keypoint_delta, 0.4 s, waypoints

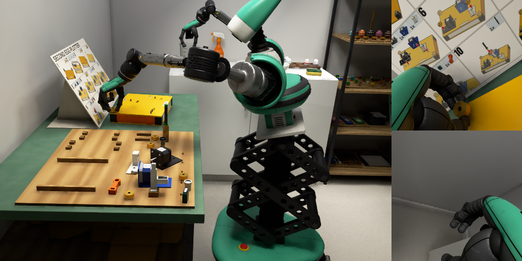R -24 326 1971, 0 100 0, -92 0 38, 40, tips 15 19 125, 23 74 126, 6 74 125, -10 40 66, -22 39 60. L -301 468 1337, 1 100 -1, 100 -1 -1, 16, tips 17 -30 124, 24 -63 125, 6 -60 123, -10 -42 56, -22 -42 51. Base. Camera 1378, 1 38 92, 100 -3 0

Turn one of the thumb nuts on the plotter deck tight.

R499501500505499498497499501t500500500i500500500m500500500r499500500l500500500 L500501499475500486518499515t499484496i498507498m500505499r500499500l500500500 B500500500
